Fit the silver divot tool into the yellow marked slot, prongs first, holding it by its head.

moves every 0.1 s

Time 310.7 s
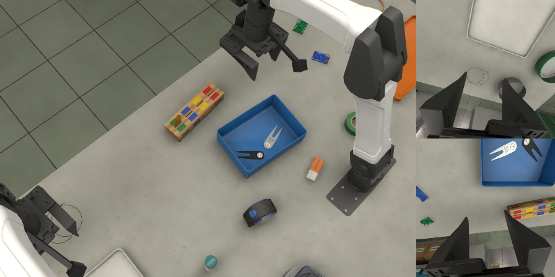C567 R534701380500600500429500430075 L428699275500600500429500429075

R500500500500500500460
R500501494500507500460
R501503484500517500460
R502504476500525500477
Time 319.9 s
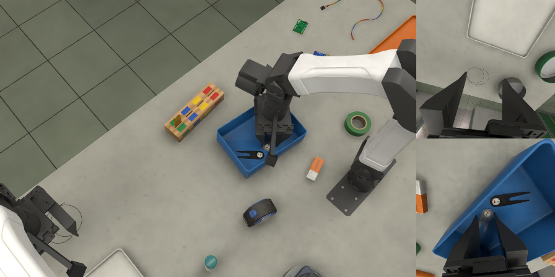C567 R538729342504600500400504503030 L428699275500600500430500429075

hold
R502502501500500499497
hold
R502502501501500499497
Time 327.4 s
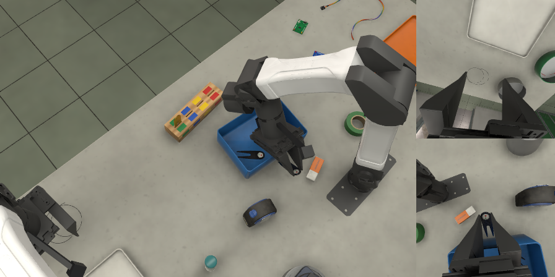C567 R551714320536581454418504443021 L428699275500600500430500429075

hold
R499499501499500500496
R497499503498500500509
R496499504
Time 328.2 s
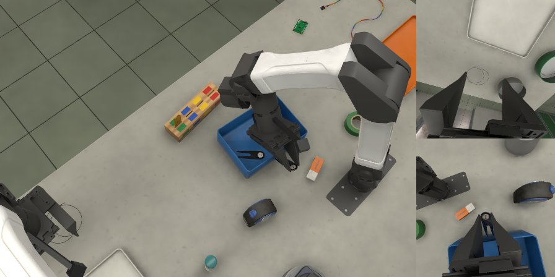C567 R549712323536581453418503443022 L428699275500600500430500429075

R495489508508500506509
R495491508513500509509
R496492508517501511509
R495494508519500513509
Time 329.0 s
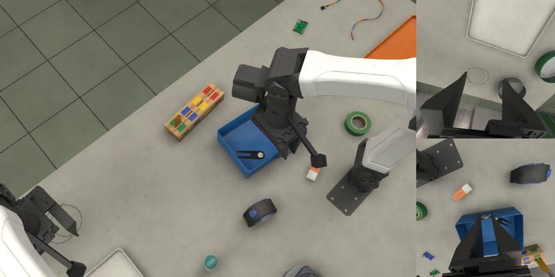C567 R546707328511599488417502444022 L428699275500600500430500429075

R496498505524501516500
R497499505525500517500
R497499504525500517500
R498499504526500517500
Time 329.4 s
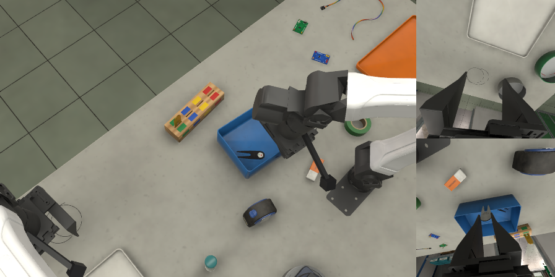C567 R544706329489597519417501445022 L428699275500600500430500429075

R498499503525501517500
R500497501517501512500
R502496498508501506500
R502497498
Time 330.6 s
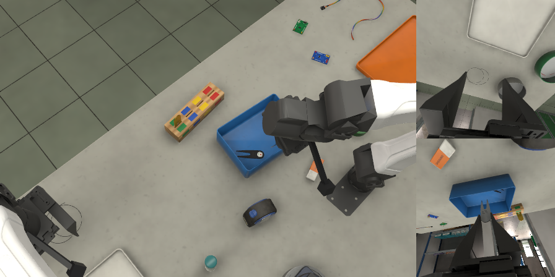C567 R539697334474587542417502444021 L428699275500600500431500427075

R462493532495495496500
R456497537494494496500
R453499539494493495500
R452501540494493495500
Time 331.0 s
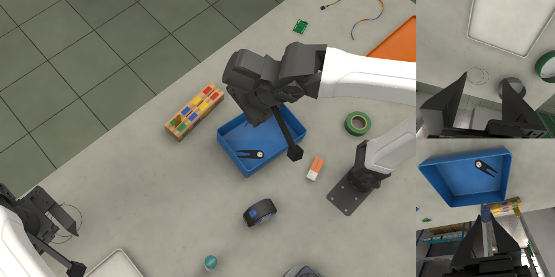C567 R522696347477591533422503438021 L428699275500600500430500428075

R451502540494493495500
R452503538494494495500
R455505536494494495500
R461508532494495496500
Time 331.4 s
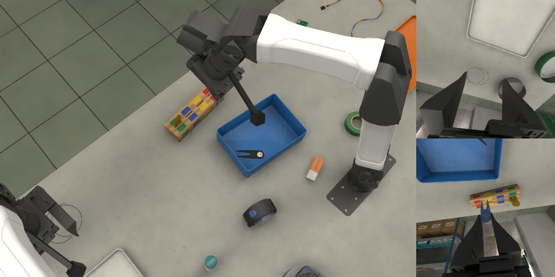C567 R506697360480595525426502433021 L428699275500600500431500428075

R468511527495496497500
R477515519497497497500
R485517513498498498500
R492513507
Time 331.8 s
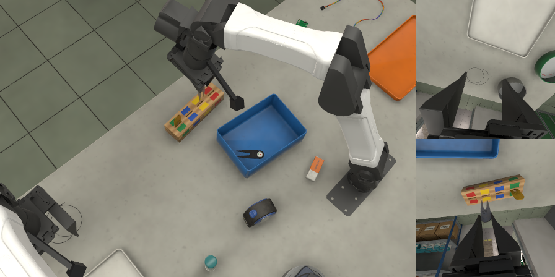C567 R496702368482596520429502429021 L428699275500600500430500429075

hold
R499502501500499500500
hold
hold
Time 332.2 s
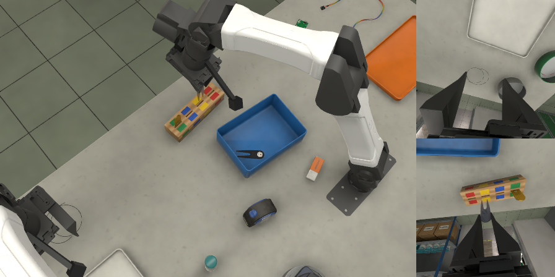C567 R496703369483596520430502429021 L428699275500600500431500428075

R498503498
R498506497499500501500
R498507498
R499506498
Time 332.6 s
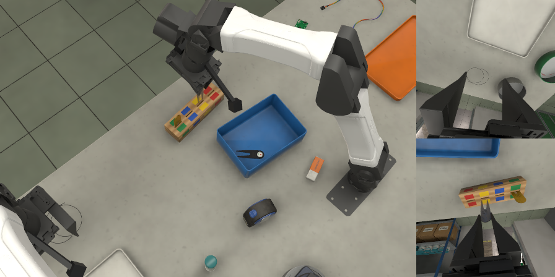C567 R496705368482597519430501429021 L428699275500600500431500428075

R499503500
hold
hold
R499501498
R499502497
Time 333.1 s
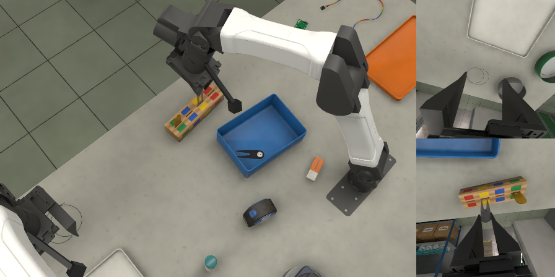C567 R496706368482596519429501429021 L428699275500600500430500428075

R499503498
R500504499
R500504499
R499504499
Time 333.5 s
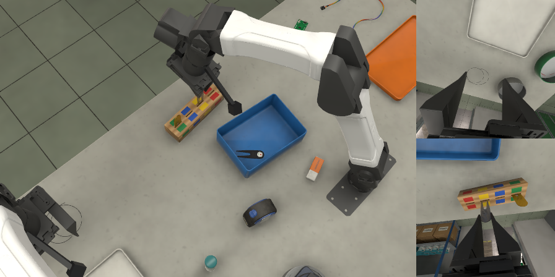C567 R496708367482596519430501429021 L428699275500600500431500428075

hold
hold
hold
R500504499
R500508499
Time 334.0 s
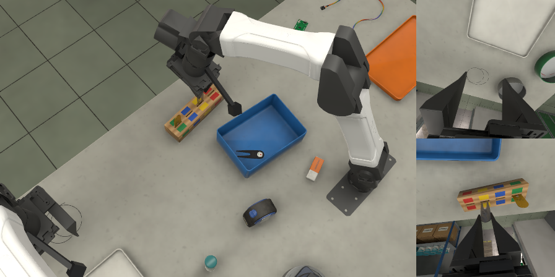C567 R496709367482596519430501429021 L428699275500600500430500428075

R499511500
R499511500
R499510499
R499509499
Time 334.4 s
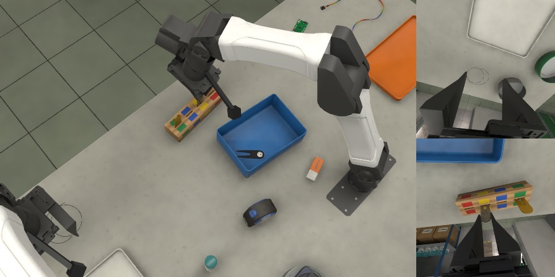C567 R496713367482596519430501429021 L428699275500600500430500428075

hold
hold
hold
R499501500499501500513
hold
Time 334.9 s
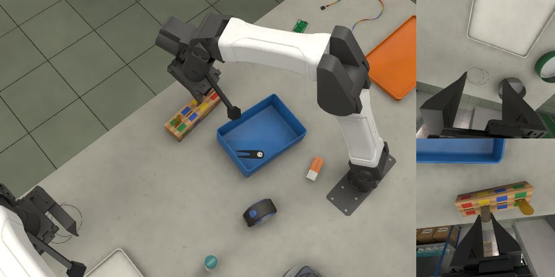C567 R496714367482597519429501429031 L428699275500600500430500428075

R499501499
R500501499500500501500
R500497499
R500490499
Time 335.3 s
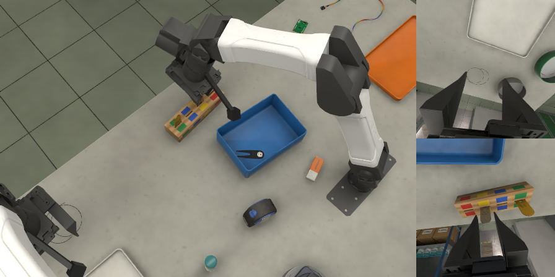C567 R495714367482596519429500429034 L428699275500600500430500428075

R500481500500500500506
R499473499
R500469499500500500535
R501470499
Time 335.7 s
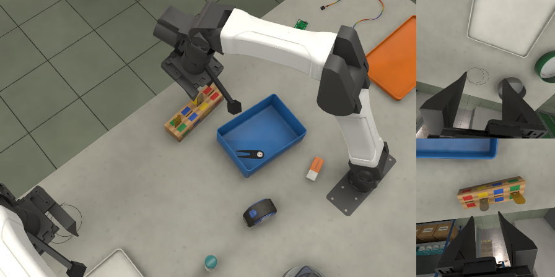C567 R495706367482596519429501429050 L428699275500600500431500428075

R501478499
R500488499
hold
hold
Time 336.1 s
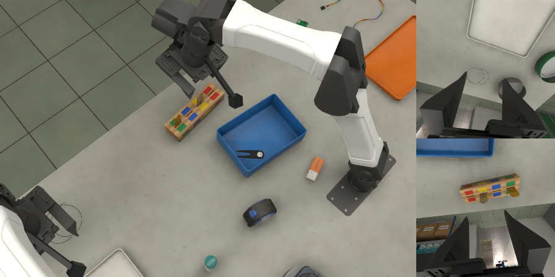C567 R495699367482596519429501429074 L428699275500600500431500428075

hold
hold
hold
hold
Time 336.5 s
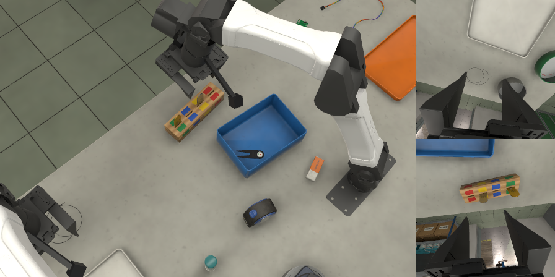C567 R495699367482596519429501429074 L428699275500600500430500428075

hold
hold
hold
hold
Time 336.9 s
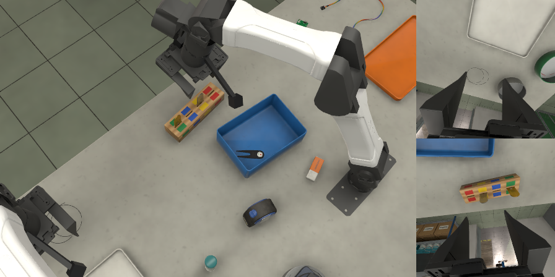C567 R495699367482596519429501429074 L428699275500600500430500428075

done
